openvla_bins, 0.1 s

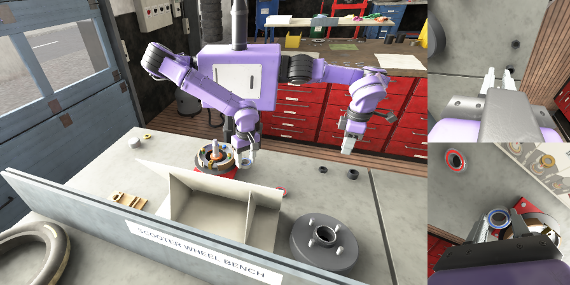R 122 74 861, 7 81 58, -91 29 -28, 49. L 460 20 771, 6 81 59, 44 -55 71, 21. Base. Camera 672, -7 -81 -59

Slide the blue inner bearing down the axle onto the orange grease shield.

115 113 128 129 129 130 106 128 128 128 128 128 128 56 128 128 128
